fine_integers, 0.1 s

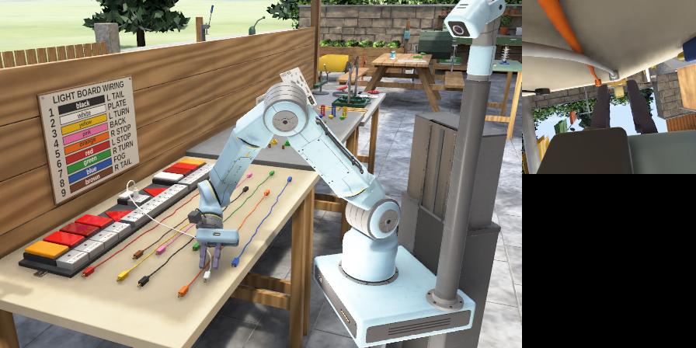R 524 36 870, 25 72 -65, -94 33 1, 22. Base. Camera 631 1047 1460, -23 -91 -33, -97 24 0
52362,3604,86962,-13636,19306,6343,2180,0,0,0

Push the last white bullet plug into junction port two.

52723,4481,86162,-13671,19279,6352,2180,-7,-7,-1
